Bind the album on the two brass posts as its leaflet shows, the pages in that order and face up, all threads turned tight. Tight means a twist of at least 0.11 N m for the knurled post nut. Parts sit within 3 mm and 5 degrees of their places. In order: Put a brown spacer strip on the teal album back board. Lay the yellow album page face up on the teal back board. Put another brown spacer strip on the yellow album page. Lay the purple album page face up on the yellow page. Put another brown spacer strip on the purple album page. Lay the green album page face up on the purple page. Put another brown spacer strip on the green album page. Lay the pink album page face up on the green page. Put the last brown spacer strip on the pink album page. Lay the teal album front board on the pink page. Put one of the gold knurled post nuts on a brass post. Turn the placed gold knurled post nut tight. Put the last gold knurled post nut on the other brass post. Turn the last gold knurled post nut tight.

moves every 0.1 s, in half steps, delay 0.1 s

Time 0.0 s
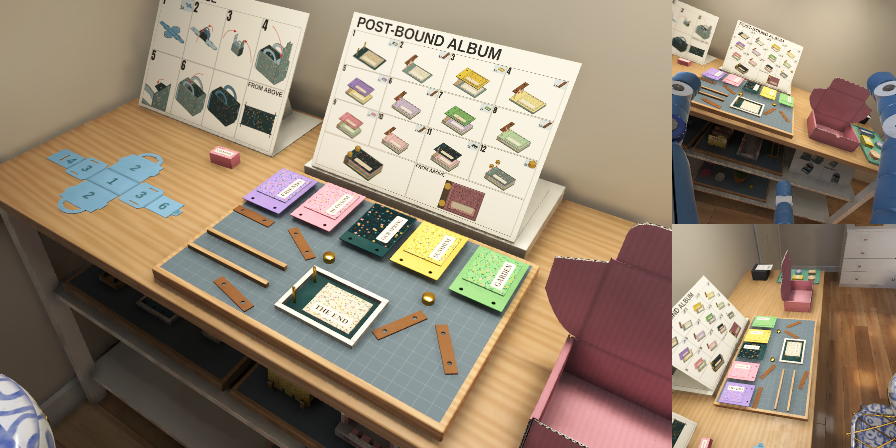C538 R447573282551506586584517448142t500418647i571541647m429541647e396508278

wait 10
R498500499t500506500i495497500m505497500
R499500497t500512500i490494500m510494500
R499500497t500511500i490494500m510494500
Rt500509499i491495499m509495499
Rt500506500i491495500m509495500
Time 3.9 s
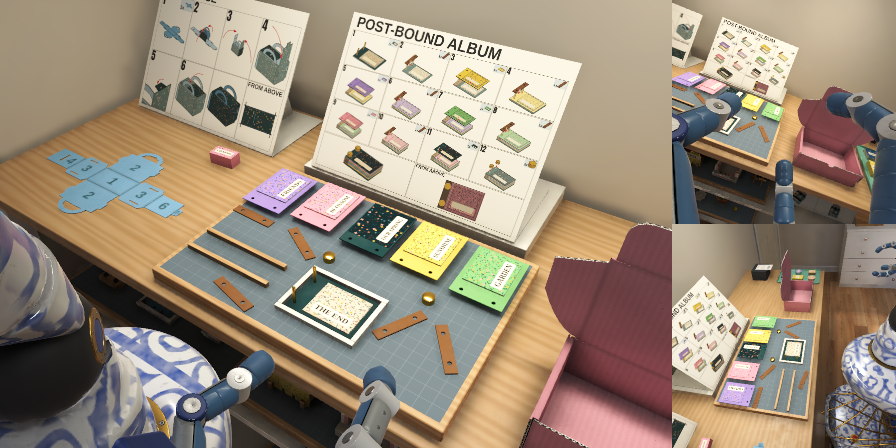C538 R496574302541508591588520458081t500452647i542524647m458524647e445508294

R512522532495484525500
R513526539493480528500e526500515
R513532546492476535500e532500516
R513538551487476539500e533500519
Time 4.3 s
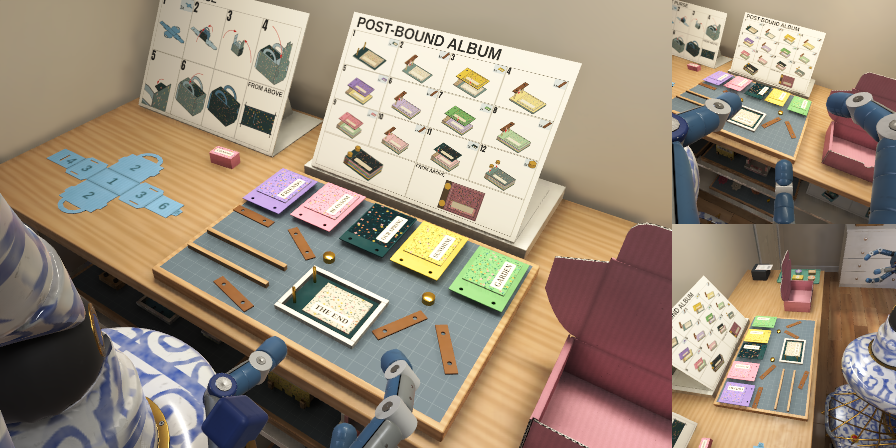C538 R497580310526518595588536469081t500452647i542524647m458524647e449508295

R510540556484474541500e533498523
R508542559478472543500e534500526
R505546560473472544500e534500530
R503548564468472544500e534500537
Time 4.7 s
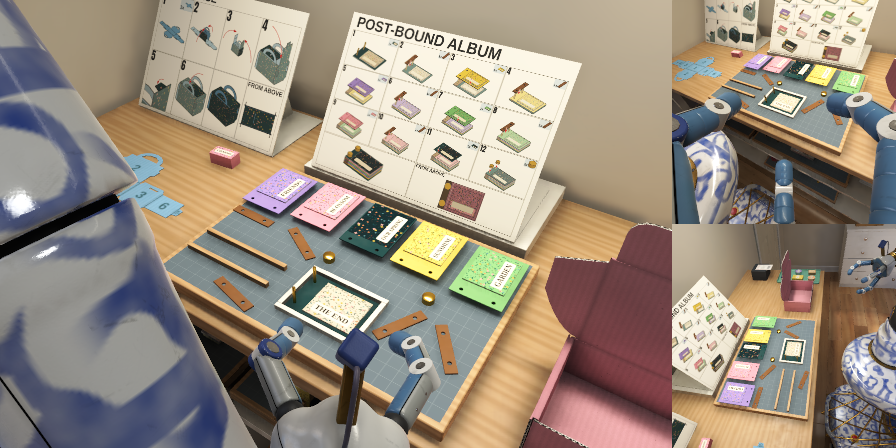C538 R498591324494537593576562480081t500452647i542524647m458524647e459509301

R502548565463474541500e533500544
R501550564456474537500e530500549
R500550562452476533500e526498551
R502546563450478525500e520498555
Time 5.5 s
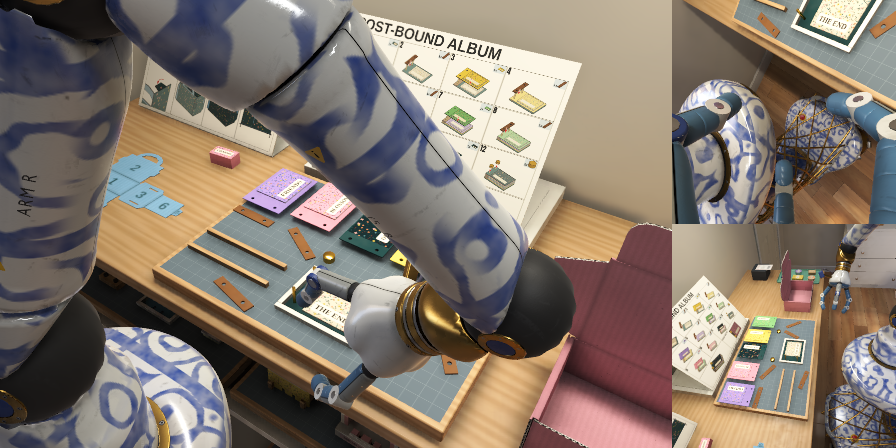C538 R497612349451575544560566455081t500452647i542524647m458524647e469509320

R502532574454488488500e490500563
R501526581460490482500e485500560
R498522586465492476500e478498556
R495518587472492473500e473498552
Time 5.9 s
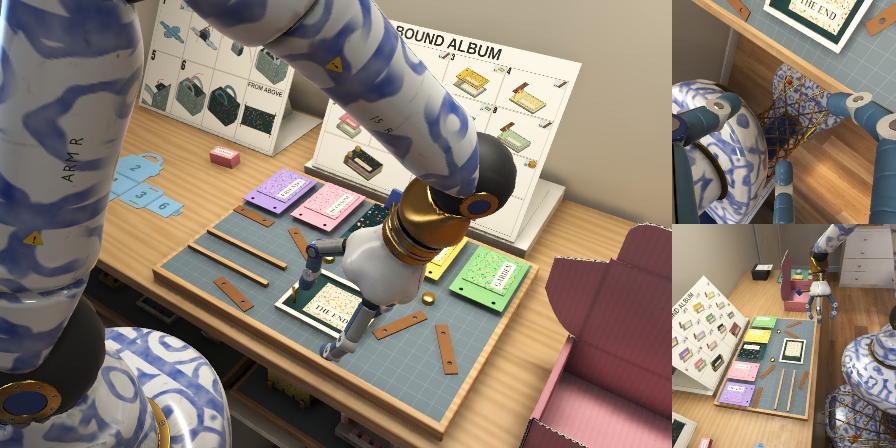C538 R497619364456589514569543442081t500452647i542524647m458524647e468509334

R491512589479494472500e471498548
R486510591486494472500e468500544
R481506588491494472500e468500537
R475504585494496474500e466500532
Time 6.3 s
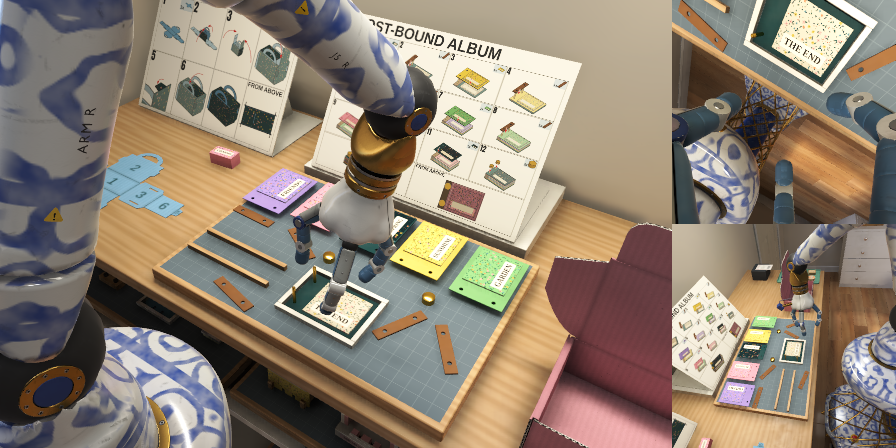C538 R495622382475597498579519441081t500452647i542524647m458524647e462509345

R472500578499496477500e469498526
R471498573503496479500e469498522
R470498566505498482500e471498518
R471498555505498487500
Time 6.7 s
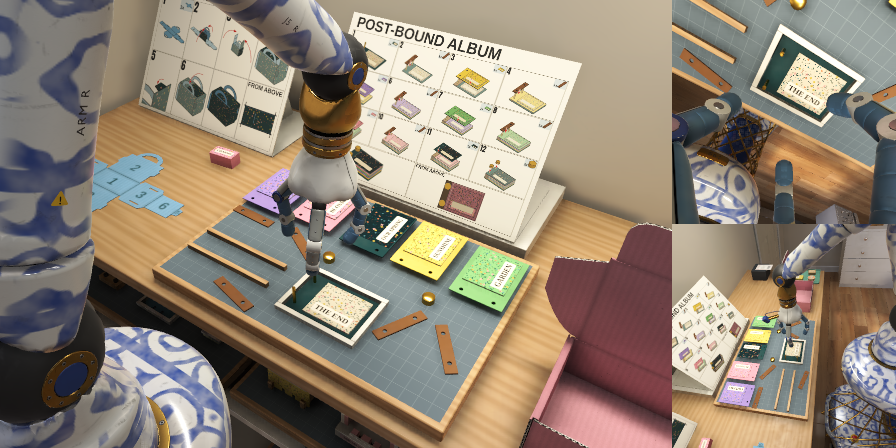C538 R490622399492600496582505443081t500452647i542524647m458524647e455509351

R475498545504498489500
R479498534505498491500
R485498523503498495500
R491498511502498497500
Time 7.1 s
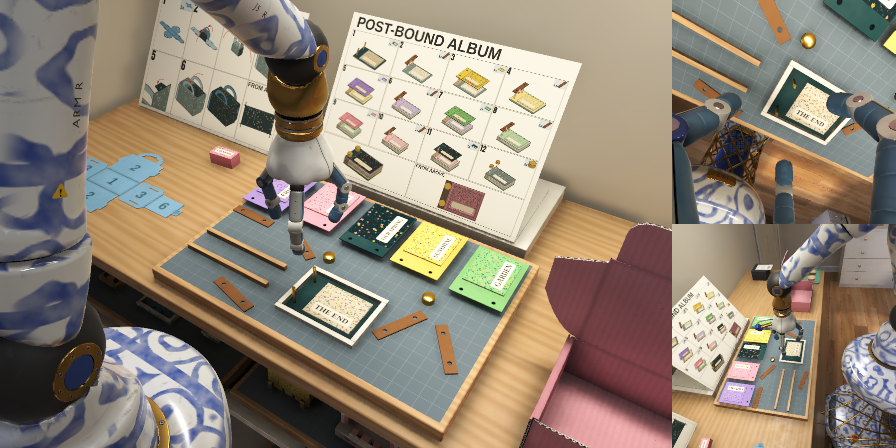C538 R485622408499600499583500444081t500452647i542524647m458524647e451509353

R497498505
hold
hold
R503502499
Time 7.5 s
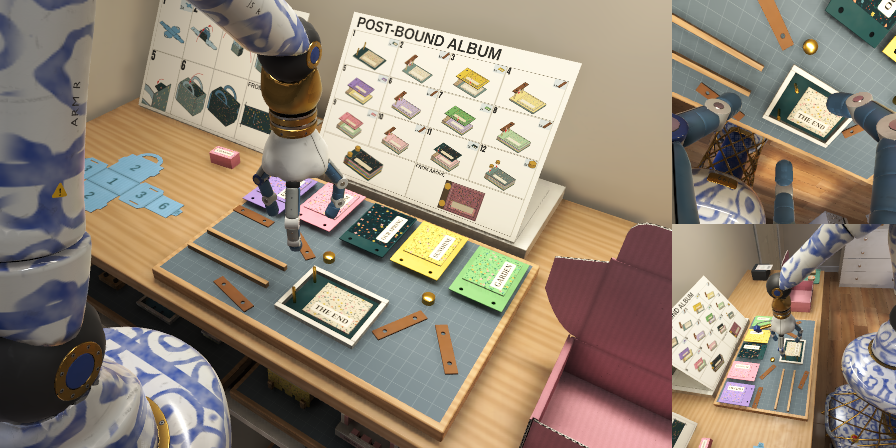C538 R484622409500600500583500445081t500452647i542524647m458524647e450509354

R508504493500504500500t500506500i495497500m505497500
R518508487500508500500t500512500i490494500m510494500
R533514477500512500500t500512500i490494500m510494500
R547520469500516500500t500513500i490494500m510494500
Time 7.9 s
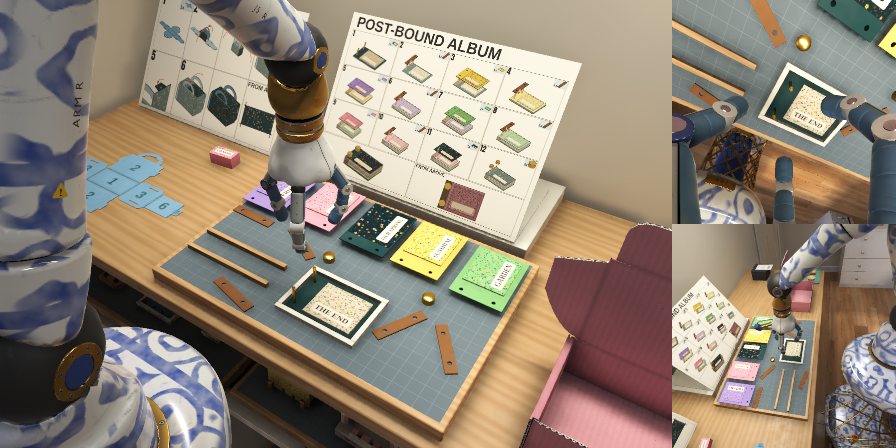C538 R487623407500600500581500442065t500460647i536521647m464521647e451510354

R564524460500524500500t500513500i489494500m511494500
R575528452500528500500t500506500i489494500m511494500
R577532449500528500500t500506500i495497500m505497500
R576532451500528500500t500502499
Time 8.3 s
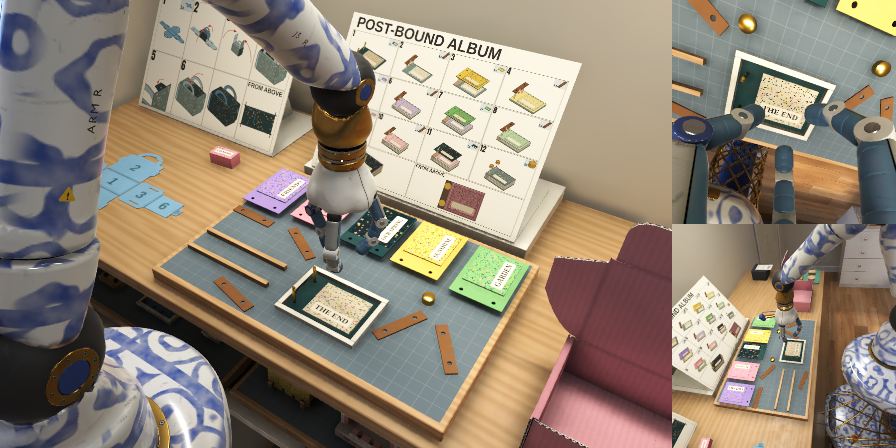C538 R501629398500600500570500428038t500473647i523514647m477514647e457511355

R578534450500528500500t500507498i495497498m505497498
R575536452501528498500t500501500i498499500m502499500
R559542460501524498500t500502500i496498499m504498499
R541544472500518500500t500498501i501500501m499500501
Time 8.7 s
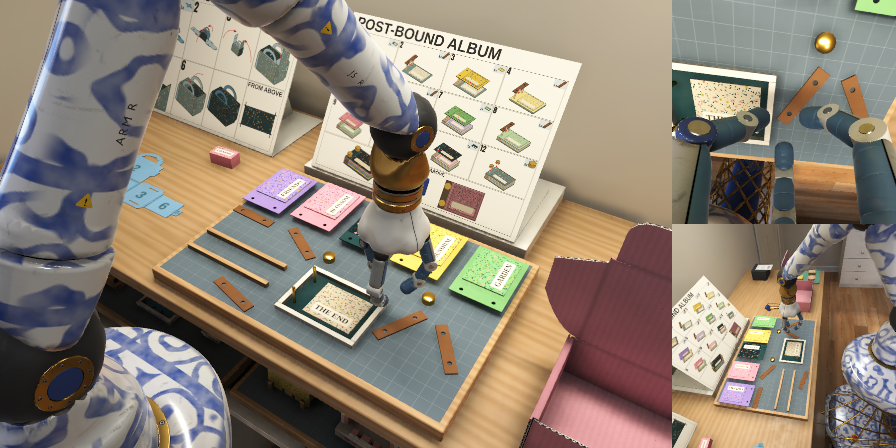C538 R517637388499600500553501416031t500477646i520512646m480512646e467516358

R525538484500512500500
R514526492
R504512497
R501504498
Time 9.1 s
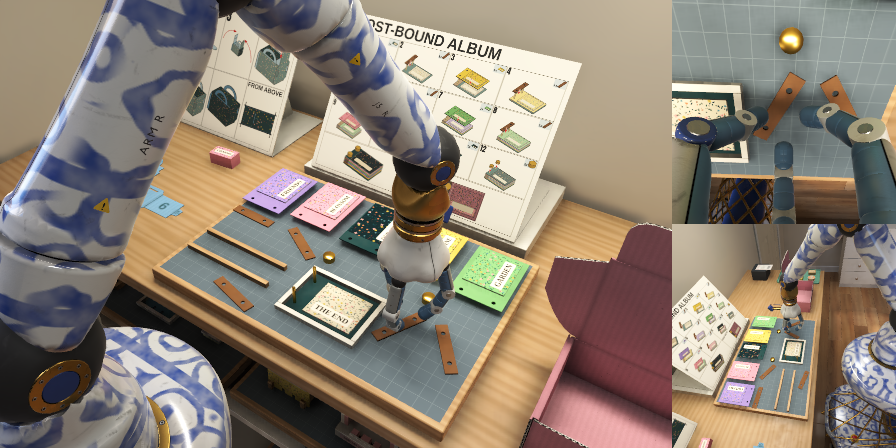C538 R522644385499600500547501412032t500476647i521512647m479512647e473521360

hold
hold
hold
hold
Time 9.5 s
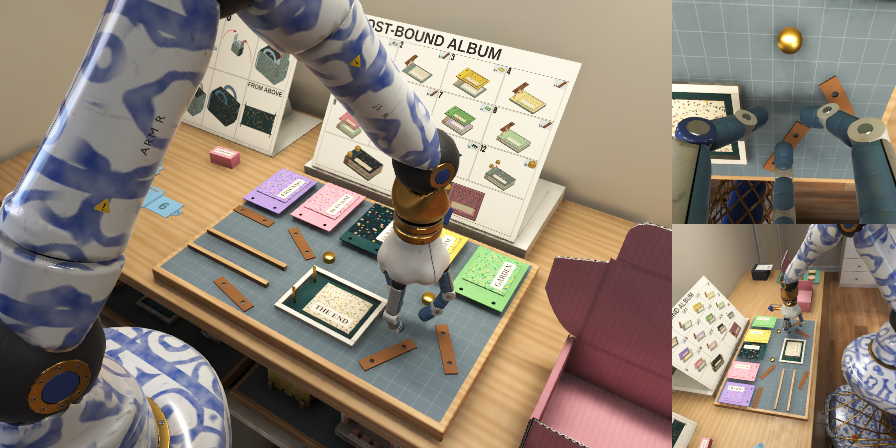C538 R522644385499600500547501412032t500476647i521512647m479512647e474521360

hold
hold
R497500494
R491500483498498499500
R485498466
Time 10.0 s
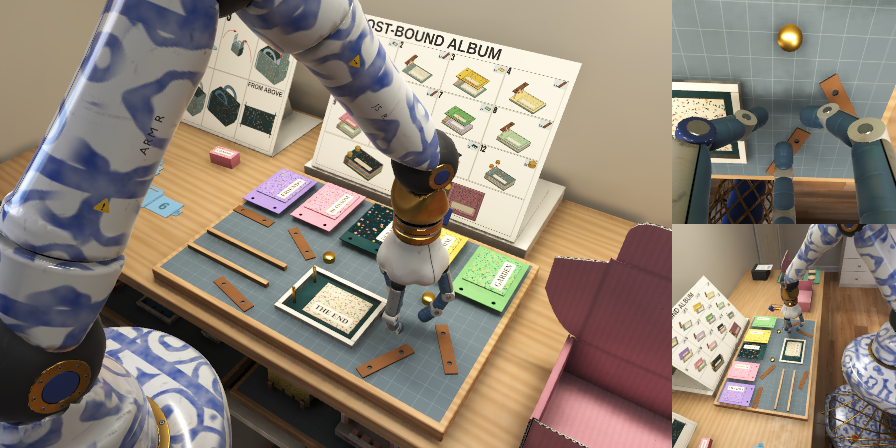C538 R521644384499600500548501412032t500476647i521512647m479512647e474521360

R480498454501496498500
R479500447
R478500449498496499500
R483498461
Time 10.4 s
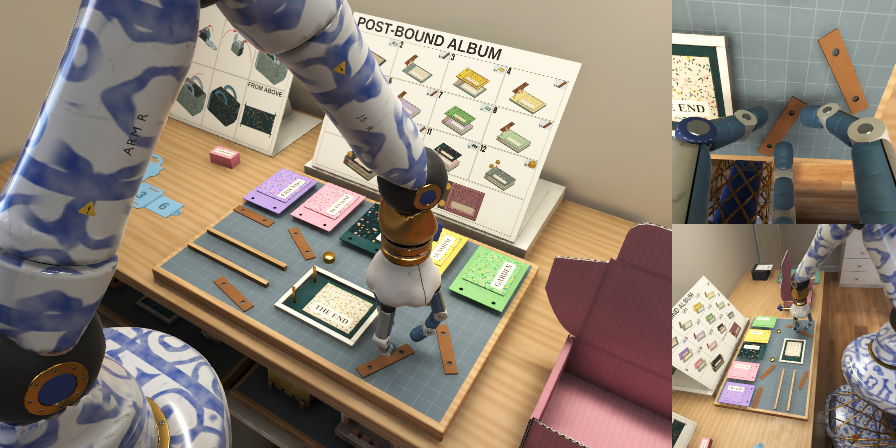C538 R517644375501600501550500413032t500476647i521512647m479512647e472517355

R489500475
R495500488
hold
hold
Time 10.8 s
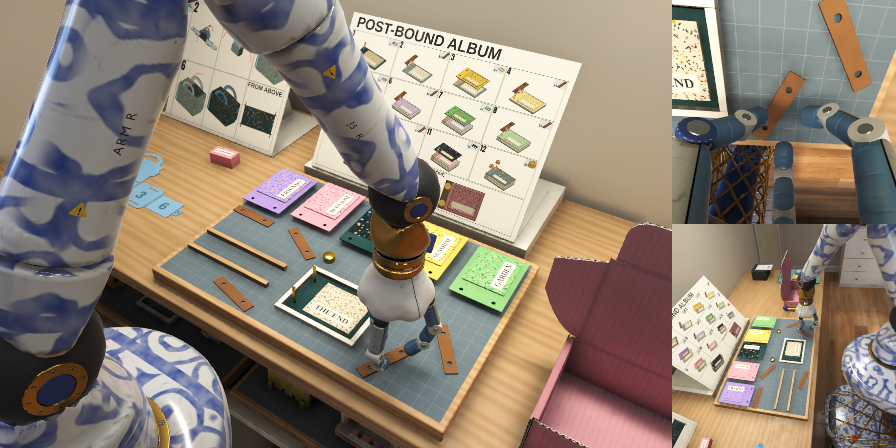C538 R515644370501600500551499414032t500476647i521512647m479512647e470515352

hold
R502502501
R500506500
R500510500
R500510500
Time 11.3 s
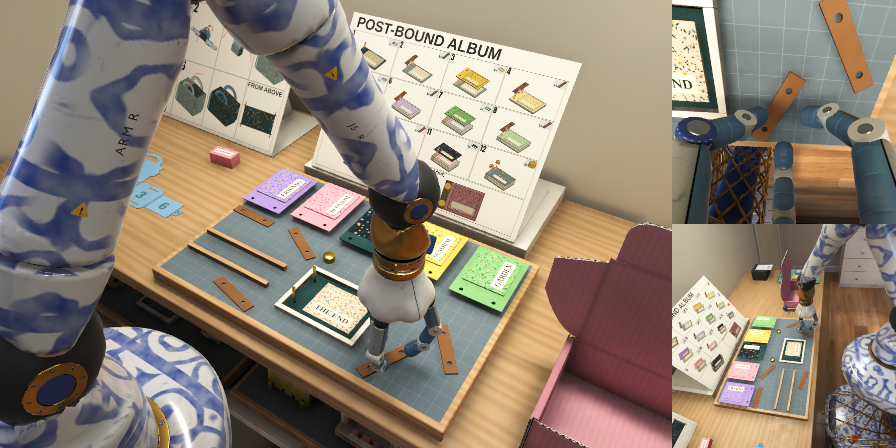C538 R515645370501600500551499414032t500476647i521512647m479512647e471516353

R500510500
R500510500502502501500
R500512500
R500512500
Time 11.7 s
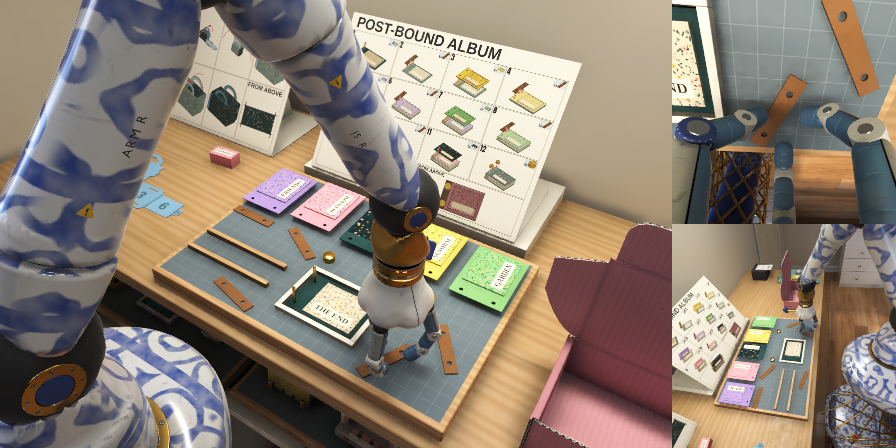C538 R515648370500600500550500413032t500476647i521512647m479512647e473517354

R500510500
R500510500
R501510498
R500510500
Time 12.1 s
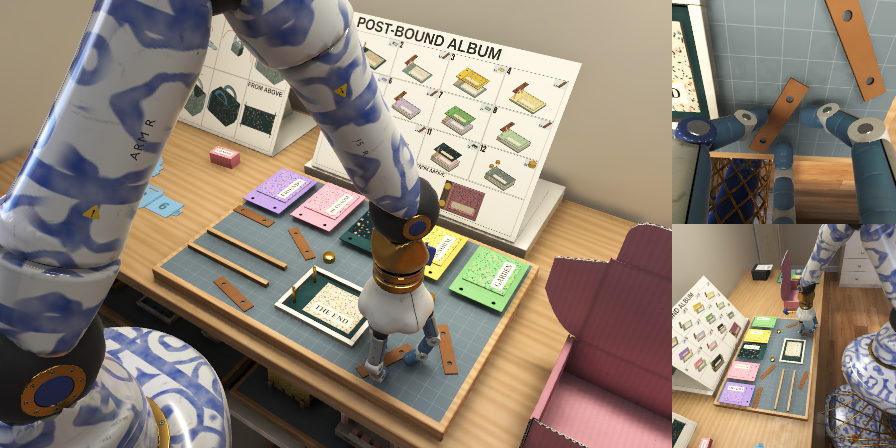C538 R515650370500600500550500413032t500476647i521512647m479512647e474518354

R500508500
R500500500i500501500
Rm500501500
hold
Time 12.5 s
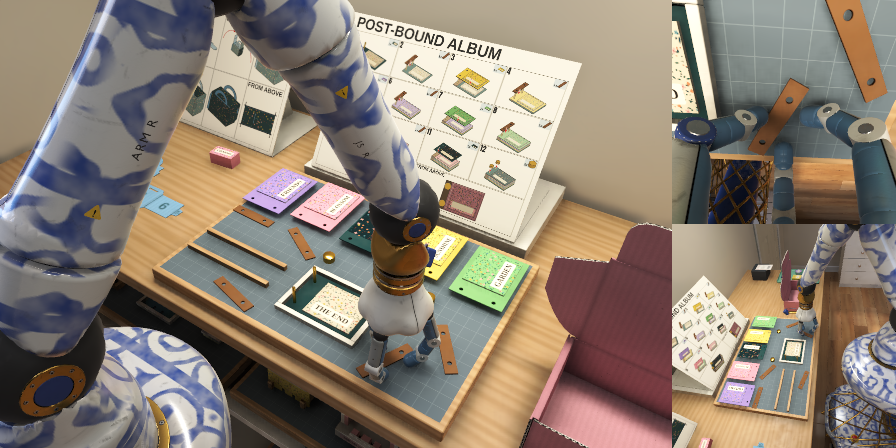C538 R515650370500600500550500413032t500476647i521512647m479512647e475518354

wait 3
Rt500505500i496497500m504498500
hold
Rt500506500i495497500m504497500
Rt500506500i495497500m504497500
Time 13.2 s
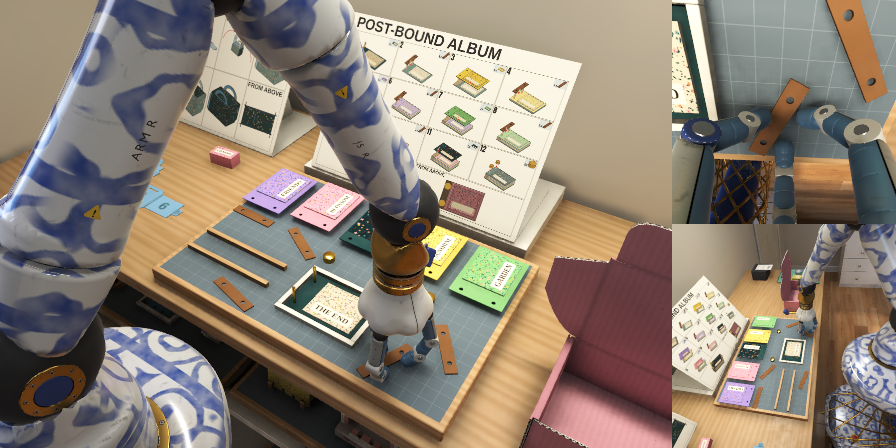C538 R515650370500600500550500413025t500479647i518510647m482511646e475518354

R500500500t500506499i495497500m504497500
Rt500507499i495497500m504498500
Rt500501500i499500500m505497500
R500500500i500500499m505497500
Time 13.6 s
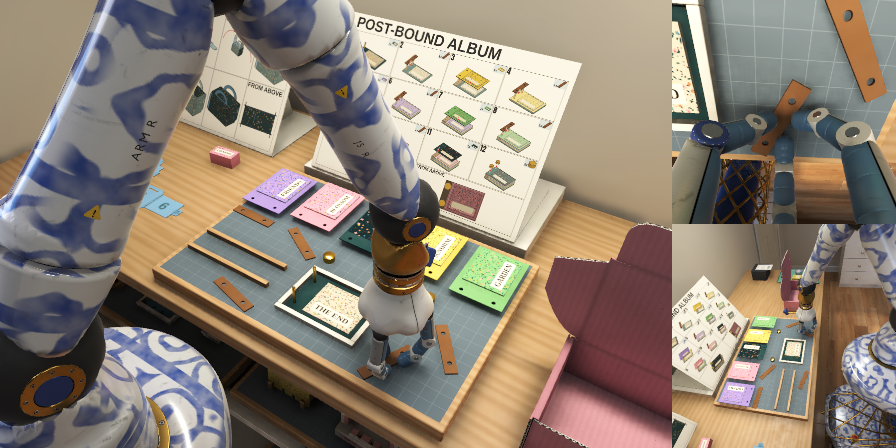C538 R515650370500600500550500413015t500485647i514508648m486509647e474518354

Rt500498500m505496499
R500500500m506496499
Rm506496499
Rt500501500i499499500m502498499
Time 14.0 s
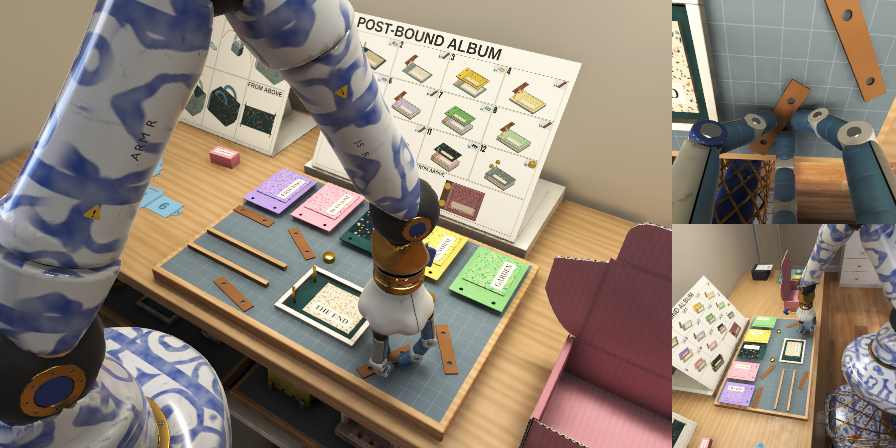C538 R515650370500600500550500413013t500484647i514508646m491506647e474518354

Rt500505499i495497498m504496497
Rt500506497i493496496m506495495
Ri494497497
hold
